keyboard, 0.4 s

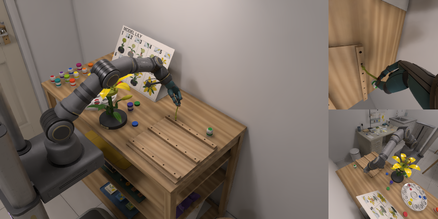R 68 896 1118, 31 55 -78, 60 52 61, 0, tips 19 35 103, 19 53 104, 5 28 64. Base. Camera 1022, 0 64 77, 100 0 0

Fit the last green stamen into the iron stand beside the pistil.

> d21 r61 s53 i4 e1 j10
